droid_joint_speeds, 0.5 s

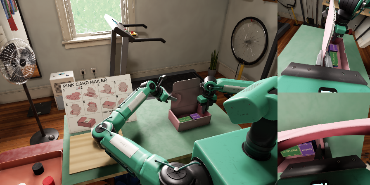R joints 91 44 -90 101 -90 90 -124, 595 -212 51, 1 0 -100, 3 -100 0, 9. L joints 80 29 -73 85 116 -56 -43, 660 -28 146, 1 -83 -55, -100 -1 1, 6. Torso joints 576. Base. Camera -248 456 844, 81 -23 -54, -28 -96 -2

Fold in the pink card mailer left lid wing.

[0.10, 0.07, 0.13, -0.04, 0.26, 0.15, 0.16, 0.80, 0.00, 0.00, 0.00, 0.00, 0.00, 0.00, 0.00, 0.96, 0.000, 0.000, 0.000, 0.000]
